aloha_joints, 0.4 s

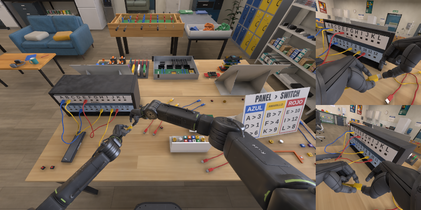R joints 58 8 -84 69 62 -36 36, 524 144 155, -25 37 -90, 83 55 0, 7, tips 13 25 104, 13 53 105, 6 38 53, -8 36 47, -19 35 43. L joints -1 32 -32 107 -19 -44 118, 505 169 125, 54 -54 -65, -71 -70 0, 4, tips 12 -27 104, 13 -50 106, 6 -37 56, -9 -35 50, -18 -34 45. Torso joints 923. Base. Head 0 48. Camera 133 2 741, 67 0 -75, 0 -100 0
[-0.019, 0.557, -0.551, 1.875, -0.327, -0.774, 2.062, 0.05, 0.012, -0.027, 0.104, 0.013, -0.050, 0.106, 0.006, -0.037, 0.056, -0.009, -0.035, 0.050, -0.018, -0.034, 0.045, 1.014, 0.137, -1.460, 1.200, 1.087, -0.628, 0.625, 0.09, 0.013, 0.025, 0.104, 0.013, 0.053, 0.105, 0.006, 0.038, 0.053, -0.008, 0.036, 0.047, -0.019, 0.035, 0.043, 0.923, 0.000, 0.000, 0.000, -0.001, 0.839]

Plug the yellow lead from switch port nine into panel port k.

[-0.020, 0.556, -0.551, 1.873, -0.328, -0.772, 2.063, 0.00, 0.013, -0.034, 0.103, 0.014, -0.044, 0.104, 0.006, -0.037, 0.056, -0.009, -0.035, 0.050, -0.017, -0.034, 0.045, 1.096, 0.209, -1.440, 1.295, 1.158, -0.698, 0.630, 0.14, 0.013, 0.022, 0.105, 0.013, 0.056, 0.106, 0.006, 0.036, 0.061, -0.008, 0.034, 0.051, -0.017, 0.032, 0.048, 0.923, 0.000, 0.000, 0.000, -0.001, 0.839]
